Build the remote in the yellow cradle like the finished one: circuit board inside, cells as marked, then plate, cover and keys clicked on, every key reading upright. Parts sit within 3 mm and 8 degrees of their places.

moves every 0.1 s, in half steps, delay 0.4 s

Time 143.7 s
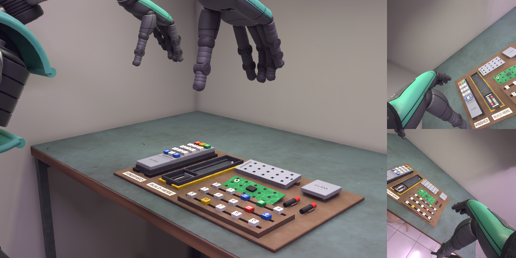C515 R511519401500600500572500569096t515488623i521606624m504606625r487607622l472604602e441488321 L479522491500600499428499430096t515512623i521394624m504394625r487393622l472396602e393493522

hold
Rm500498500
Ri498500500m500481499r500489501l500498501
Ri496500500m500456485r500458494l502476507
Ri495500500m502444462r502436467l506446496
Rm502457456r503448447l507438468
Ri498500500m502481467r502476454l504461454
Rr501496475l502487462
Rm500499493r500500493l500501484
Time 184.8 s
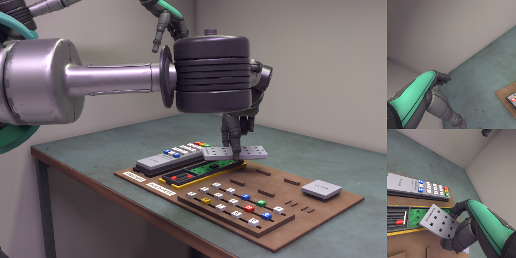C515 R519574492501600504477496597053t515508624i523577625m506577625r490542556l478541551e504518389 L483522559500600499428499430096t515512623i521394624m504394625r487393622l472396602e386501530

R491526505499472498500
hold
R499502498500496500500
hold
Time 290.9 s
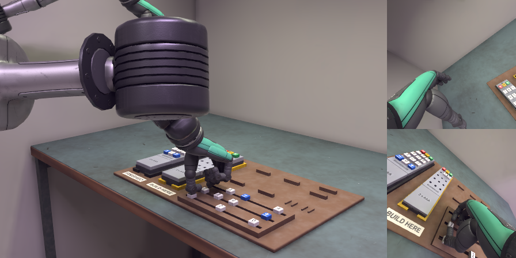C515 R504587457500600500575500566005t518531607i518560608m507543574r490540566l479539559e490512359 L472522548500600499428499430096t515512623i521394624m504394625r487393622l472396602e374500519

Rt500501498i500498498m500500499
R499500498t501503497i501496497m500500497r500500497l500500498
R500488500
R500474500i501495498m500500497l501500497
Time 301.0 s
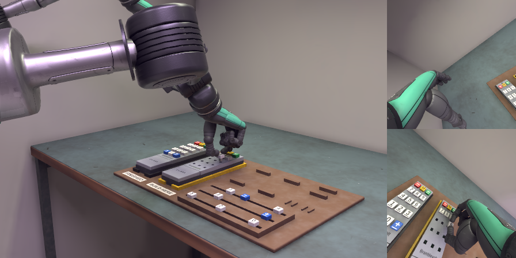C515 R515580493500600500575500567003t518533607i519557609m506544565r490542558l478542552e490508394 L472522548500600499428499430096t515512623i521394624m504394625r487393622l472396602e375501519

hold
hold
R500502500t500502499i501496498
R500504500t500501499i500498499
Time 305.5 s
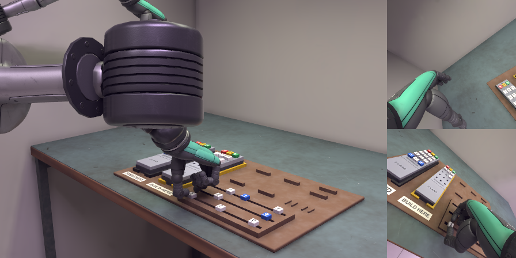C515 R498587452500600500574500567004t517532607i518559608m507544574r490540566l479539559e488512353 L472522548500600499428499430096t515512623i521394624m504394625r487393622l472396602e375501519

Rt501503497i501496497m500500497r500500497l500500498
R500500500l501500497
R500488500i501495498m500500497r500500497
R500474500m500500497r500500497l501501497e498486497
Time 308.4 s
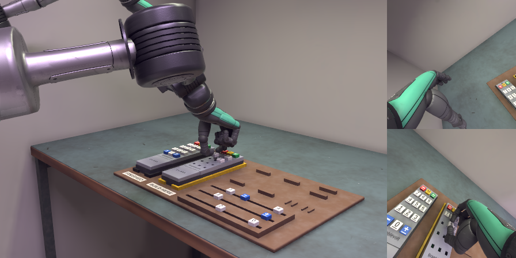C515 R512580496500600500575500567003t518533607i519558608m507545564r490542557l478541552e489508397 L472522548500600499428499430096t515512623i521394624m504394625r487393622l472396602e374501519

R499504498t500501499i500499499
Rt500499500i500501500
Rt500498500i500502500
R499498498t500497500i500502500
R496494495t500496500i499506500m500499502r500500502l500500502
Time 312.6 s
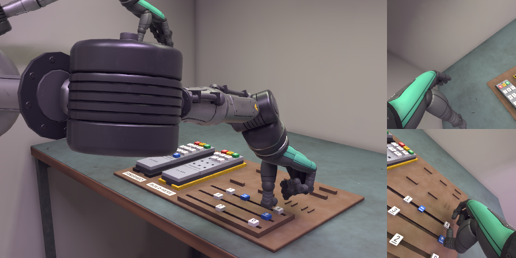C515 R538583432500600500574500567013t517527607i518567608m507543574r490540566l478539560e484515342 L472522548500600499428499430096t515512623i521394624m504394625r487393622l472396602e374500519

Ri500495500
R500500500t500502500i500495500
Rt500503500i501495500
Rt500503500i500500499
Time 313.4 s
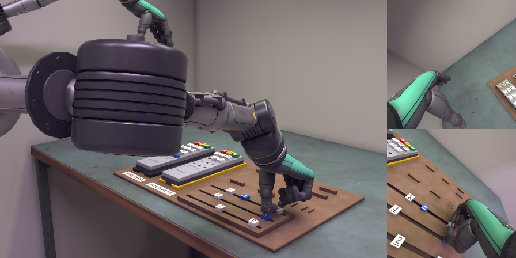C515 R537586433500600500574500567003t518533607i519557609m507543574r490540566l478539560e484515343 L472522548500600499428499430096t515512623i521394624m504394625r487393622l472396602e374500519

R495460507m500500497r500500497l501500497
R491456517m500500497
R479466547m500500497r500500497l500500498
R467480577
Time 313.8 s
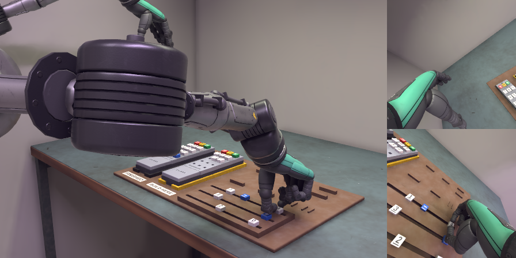C515 R537585433500600500574500567003t518533606i518558608m507544572r490540563l479539558e484515342 L472522548500600499428499430096t515512623i521394624m504394625r487393622l472396602e374500519

R458492595m500500497r500501498l500501498
R456496599
R454498597
R456500596m500501498r499501498l500501499e516484584
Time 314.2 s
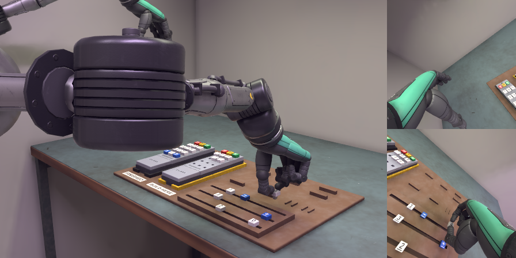C515 R534578440500600500574500567003t518533606i518558608m507544568r490540560l479539555e486513347 L472522548500600499428499430096t515512623i521394624m504394625r487393622l472396602e374500519

R456500596e511482591
R457500598
R457498598
R456500596
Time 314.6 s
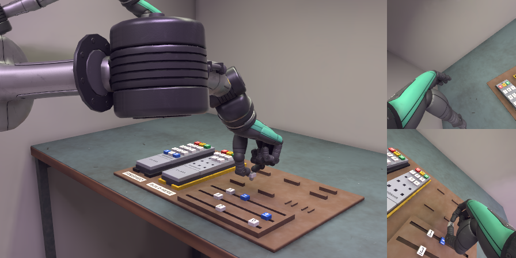C515 R526577460500600500574500567003t518533606i518558608m507544566r491541559l479540553e491510364 L472522548500600499428499430096t515512623i521394624m504394625r487393622l472396602e374501519

R456500596501502502500
R457502590e482498590
R467506572
R479512547
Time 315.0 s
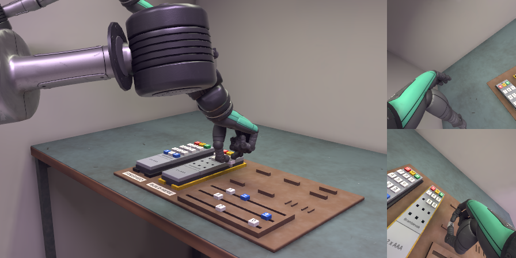C515 R517577480500600500574500567003t518533606i518558608m507545564r490542557l478541553e491509383 L472522548500600499428499430096t515512623i521394624m504394625r487393622l472396602e375501519

R489512521
hold
hold
hold
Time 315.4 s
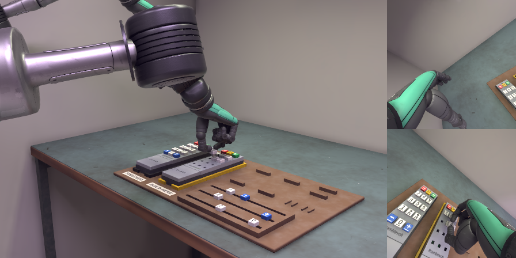C515 R510578497500600500575501567003t518533606i518558608m507545564r490542557l478541553e488509399 L472522548500600499428499430096t515512623i521394624m504394625r487393622l472396602e374500519

R500500500
R501504502
R500506500
R500508500
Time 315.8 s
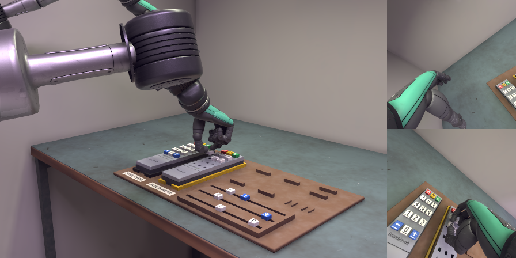C515 R509579499500600500575500567003t518533606i518558608m507545564r490542557l478541553e488510399 L472522548500600499428499430096t515512623i521394624m504394625r487393622l472396602e374500519

hold
hold
hold
hold
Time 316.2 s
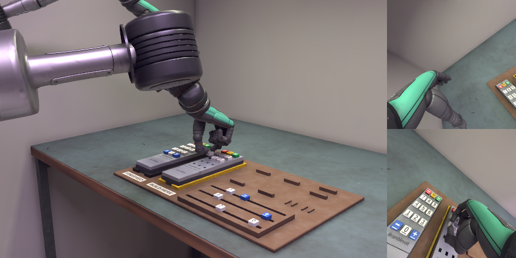C515 R509581499500600500575500567003t518533606i518558608m507545564r490542557l478541553e488510400 L472522548500600499428499430096t515512623i521394624m504394625r487393622l472396602e374500519

R499502498t501502499i501496498
R499504498t500501500i500499500
Rt500499500i500501500
Rt500498500i500502500
R499498498t500497500i500503500
R498494494t500497500i499505500m500499504r500500502l500499502
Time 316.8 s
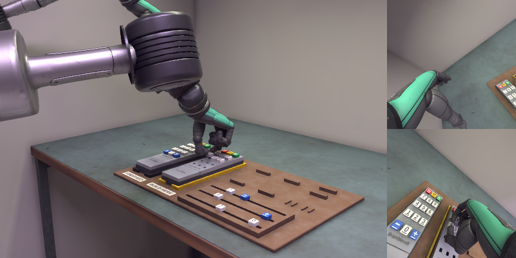C515 R509581499500600500575500567003t518533607i519558608m507545564r490542557l478541553e488511400 L472522548500600499428499430096t515512623i521394624m504394625r487393622l472396602e374500519

R493494485t500499500m500500506r500500504l501498503
R488500479m500500506r500499503l501497503
R491514482m499500506l501498503
R497524492r500500502l500500502
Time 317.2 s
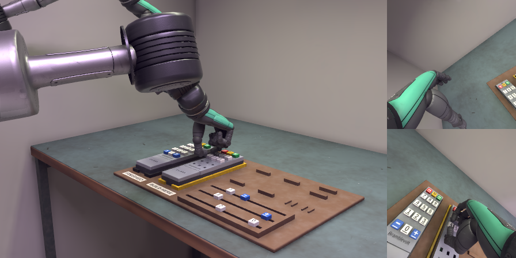C515 R509581499500600500575500567007t518530607i518561608m507544565r490542558l478541553e488511399 L472522548500600499428499430096t515512623i521394624m504394625r487393622l472396602e374500519

R499534498r500500502l500500502
R499542498m500500501r500500502
R499542496i499503503r500500502l501500502
R498538494i499504506r500500502
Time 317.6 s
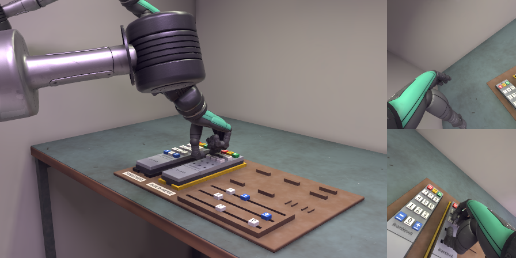C515 R508582496500600501575499567008t518530607i518562606m506544573r490541561l479538557e489511397 L472522548500600499428499430096t515512623i521394624m504394625r487393622l472396602e374500519

Ri498505507r500500502l500501501
Ri498506508
R498532494t499497500i497510509r500499501
R498510494i497512510m500500501e498490504
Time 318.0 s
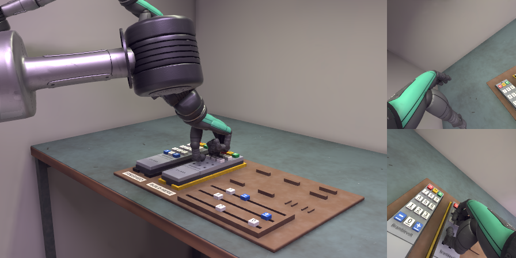C515 R508583497501600503575497567007t518530607i519561603m506544573r490541564l479538559e489512397 L471522548500600499428499430096t515512623i521394624m504394625r487393622l472396602e374501519

R498490491i497513510e500486497
R503486475494500502500i497513508e504482476
R507486451i498511505
R511492417i499506502
R511496394i500498498
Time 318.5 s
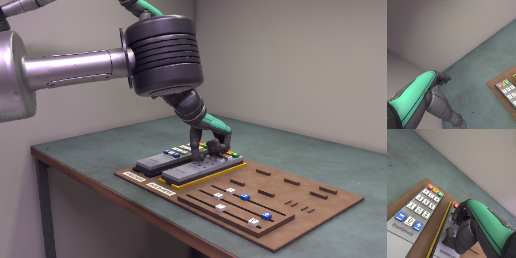C515 R507582496501600502574498567011t517528607i518563607m506544574r490540566l478539559e489510396 L472522548500600499428499430096t515512623i521394624m504394625r487393622l472396602e375501519

R511498384i501493496
R511500384i501492495
R512500383i501495497e489506383
R512500389e481508385
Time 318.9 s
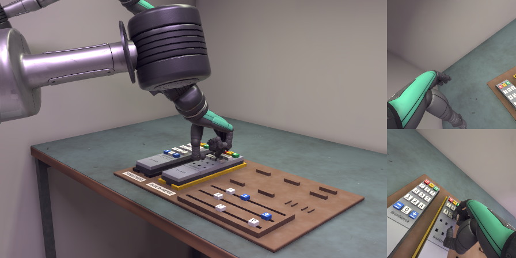C515 R508580484500600500575500567017t517527607i516575613m506544574r490540566l478539559e491509382 L472522548500600499428499430096t515512623i521394624m504394625r487393622l472396602e375501519

R508508410
R506516437
R502516468
hold
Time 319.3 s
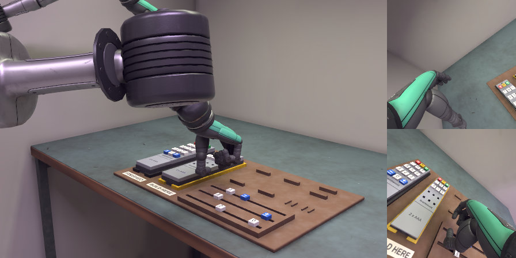C515 R510580460500600501575500567013t517527607i517568608m506544574r490540566l478539559e490510358 L472522548500600499428499430096t515512623i521394624m504394625r487393622l472396602e375501519

hold
hold
R500510503i500497500
R498520504500498500500t501502500i501494500
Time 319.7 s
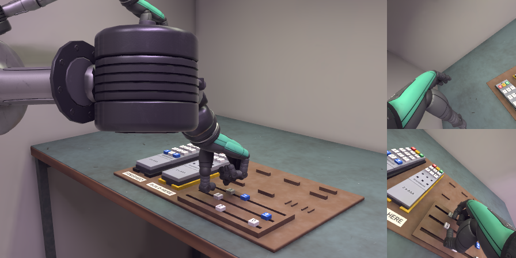C515 R511582449500600500575500567013t517528607i517567608m506544574r490540566l478539559e487513349 L472522548500600499428499430096t515512623i521394624m504394625r487393622l472396602e374500519

R498522504t501503500
R500516503t501504500i501494500
Rt500503500i501494500
Rt500503500i501494500
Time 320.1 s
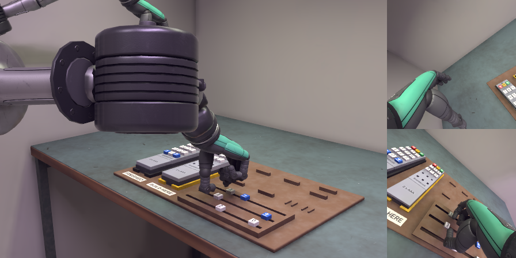C515 R511584449500600500574500567012t517528607i517566608m506544574r490540566l478539559e488513350 L472522548500600499428499430096t515512623i521394624m504394625r487393622l472396602e374500519

Rt500502500i501494500
Rt500503500i500494500
Rt500500499i500498498
Rt500502498i500496497m500500498r500501498l501500499
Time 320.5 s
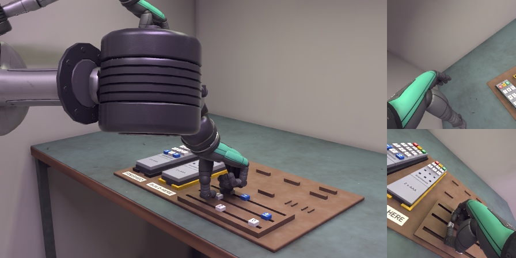C515 R511586450500600500574500567005t518532607i519559608m506544574r490540566l478539559e488514351 L472522548500600499428499430096t515512623i521394624m504394625r487393622l472396602e374500519

R500500500500500500500t500503497m500500497r500500497l501500497
R500498500
Rm500500497r500500497
Rt500502498i501495497m500500497r500500497l500500498
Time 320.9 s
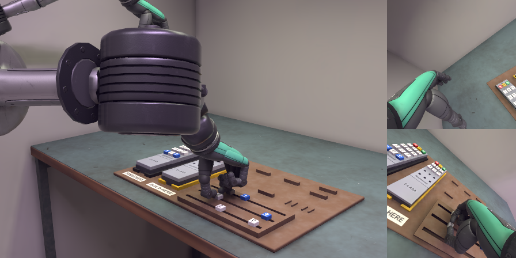C515 R511586450500600500574500567003t518532607i518557609m506544574r490540566l478539559e488514351 L472522548500600499428499430096t515512623i521394624m504394625r487393622l472396602e374500519

Ri501496498
Rt500501499i500498499m500500501r500500501l500500499
Rt500499500i500501500l500500501
hold
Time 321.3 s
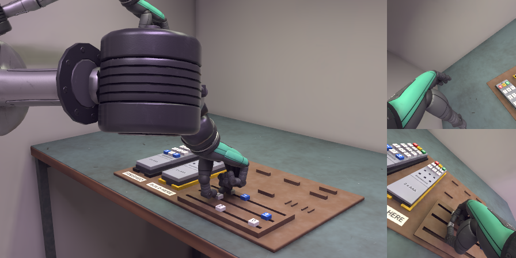C515 R511586450500600500574500567003t518533607i518557609m506544571r490540562l479539556e488514351 L472522548500600499428499430096t515512623i521394624m504394625r487393622l472396602e374500519

Rt500497500i500502500m500500501
Rt500496500i499506500m500500502r500500501l500500502
Rt500499500i499505499r500500502
Rm500500502
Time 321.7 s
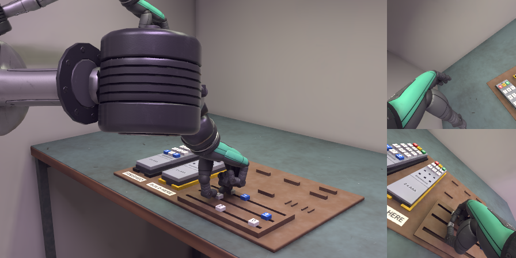C515 R511586450500600500574500567003t518533606i518558609m506544571r490540562l479539555e488514351 L472522548500600499428499430096t515512623i521394624m504394625r487393622l472396602e374500519

Rm500500502r500500502l501500502
R499502498r500500502
R499504498
R499504498l500500501
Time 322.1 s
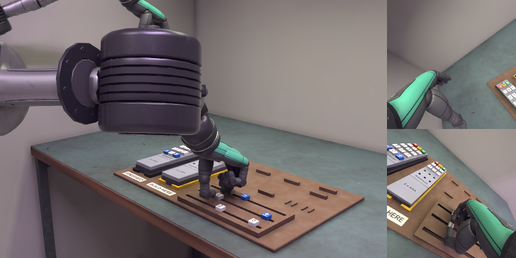C515 R511586450500600500574500567009t518530606i518563608m506544572r490540564l478539557e488514351 L472522548500600499428499430096t515512623i521394624m504394625r487393622l472396602e374500519

hold
hold
Ri500499500
Rt500505500i501495500
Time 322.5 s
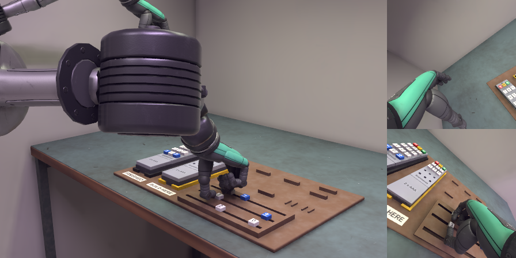C515 R511587450500600500574500567008t518530606i518563608m506543574r490540566l479539559e488514351 L472522548500600499428499430096t515512623i521394624m504394625r487393622l472396602e374500519

hold
hold
Rt500498500i500496501
Ri500496501
Rt500500499i500499500
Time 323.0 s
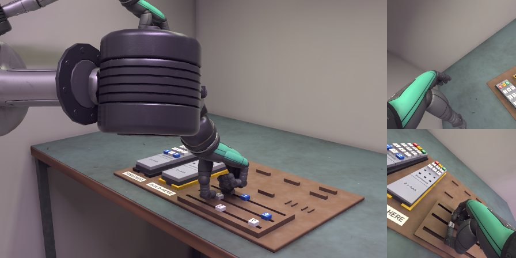C515 R511587450500600501574500567005t518533607i518561608m506543574r490540566l479539560e488514351 L472522548500600499428499430096t515512623i521394624m504394625r487393622l472396602e374500519

Rt500503498i500498498m500500497r500500497l500500498
Rl501500497
Rt500504498i500496498m500500497r500500497
Ri501496498m500500497r500500497l501501497
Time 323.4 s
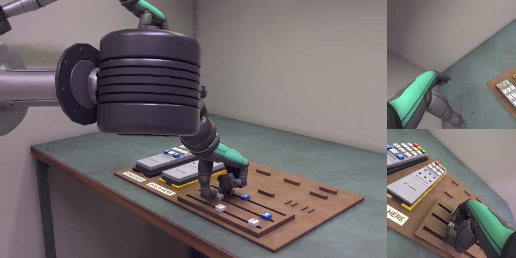C515 R511587450500600501574499567003t518532607i518557608m506543574r490540566l479539560e488514351 L472522548500600499428499430096t515512623i521394624m504394625r487393622l472396602e374500519

Rm500500497r500500497
Rm500500497r500500497l500500498
Rm500500497r500500497l500500498
hold
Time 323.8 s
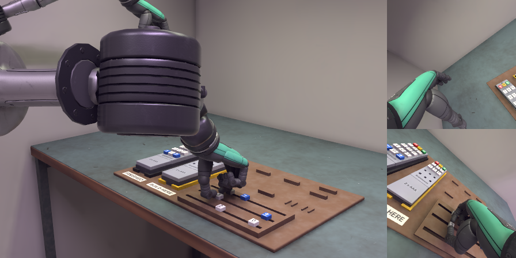C515 R511587450500600501574500567003t518533606i518558608m506544571r490540563l479539557e488514351 L472522548500600499428499430096t515512623i521394624m504394625r487393622l472396602e374500519

Rm500500497r500501498l500501498
R500496500
R500484500
R500468503m500501499r499501499l500501499
R499456511
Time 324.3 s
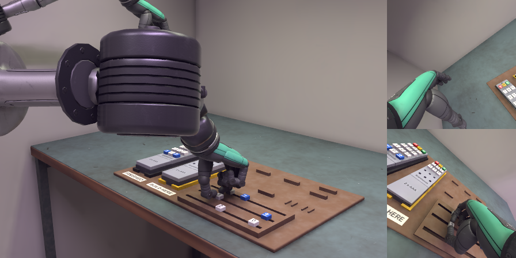C515 R511587450500600501574500567003t518533606i519558608m507544567r490540559l479540554e488514351 L472522548500600499428499430096t515512623i521394624m504394625r487393622l472396602e374500519

R496460534
R498470568
R498486594e520476596
R496494605e516480610
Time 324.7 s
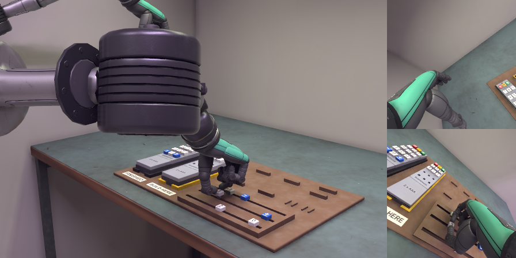C515 R511582450500600500574500567003t518533606i519558608m507544564r490541558l478541552e488513351 L472522548500600499428499430096t515512623i521394624m504394625r487393622l472396602e374500519

R495498606e508488611
R495498603500502500500e500494607
R497504589
R496512567
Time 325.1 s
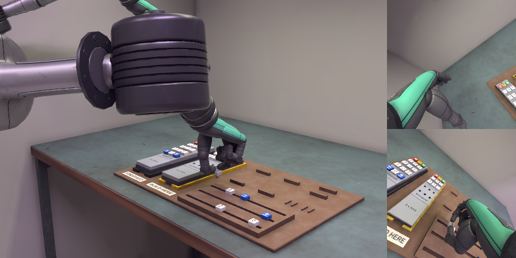C515 R511577465500600500574500567003t518533606i519558608m507545564r490541557l478541552e491508368 L472522548500600499428499430096t515512623i521394624m504394625r487393622l472396602e374500519

R499516537
R501508514
hold
R499500498502500499500
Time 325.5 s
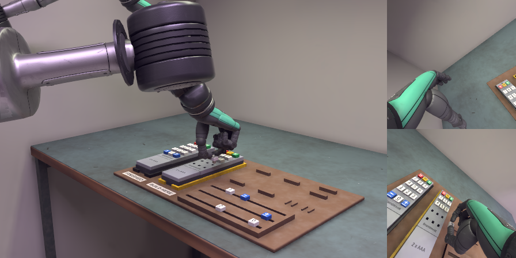C515 R510578485499600499574501567003t518533606i519558608m507545564r490541557l478541552e491508387 L472522548500600499428499430096t515512623i521394624m504394625r487393622l472396602e374500519

R499500498
hold
R500500500
R498504501
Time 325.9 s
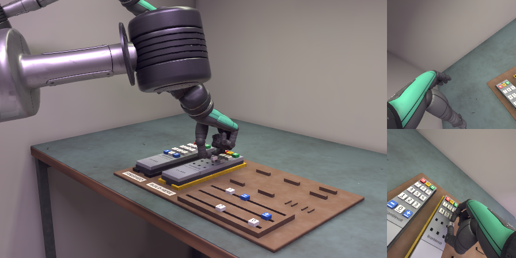C515 R510579488500600500574500567003t518533606i519558608m507545564r490541557l478541552e491509389 L472522548500600499428499430096t515512623i521394624m504394625r487393622l472396602e374500519

R497506502
R498508501
R500506500
hold
